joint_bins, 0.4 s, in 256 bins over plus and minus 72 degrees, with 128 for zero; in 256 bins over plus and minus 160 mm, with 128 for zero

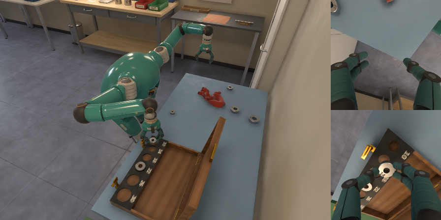R joints 128 124 -82 125 110 -96 -8, 354 -421 114, 1 1 -100, 79 61 1, 28, tips 0 -23 145, 12 23 146, -12 22 146. L joints 129 115 -74 119 -66 103 -120, 384 394 161, 0 0 -100, -92 -40 0, 79, tips 0 49 145, 12 -48 147, -12 -48 147. Torso joints 324. Base. Camera 689 -1009 931, -30 68 -67, 91 41 0

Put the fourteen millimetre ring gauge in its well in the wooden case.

128 128 128 127 128 128 126 27 128 128 128 128 128 128 128 128 128 128 128 128 128 128 128 128 160 128 128 128 128 128 128 128 128 128 128 128 128 128
